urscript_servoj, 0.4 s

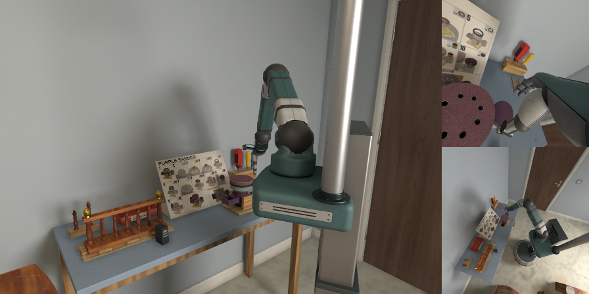R joints 66 50 99 -6 5, 326 -555 202, 5 2 -100, 34 -94 0, 76, tips 16 2 125, 21 92 126, 4 93 125. Torso joints 819. Base. Camera -46 893 684, 35 -91 -23, -93 -37 0
servoj([1.1526, 0.8684, 1.7279, -0.1041, 0.0891])
rq_move(54)
set_thumb([0.016, 0.002, 0.125])
set_index([0.021, 0.092, 0.126])
set_middle([0.004, 0.093, 0.125])
set_torso([0.819])
set_base([0.000, 0.000, 0.0000])

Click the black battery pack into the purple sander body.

servoj([1.0163, 0.7327, 1.9582, -0.2013, 0.1216])
rq_move(81)
set_thumb([0.016, 0.009, 0.124])
set_index([0.021, 0.088, 0.125])
set_middle([0.004, 0.088, 0.125])
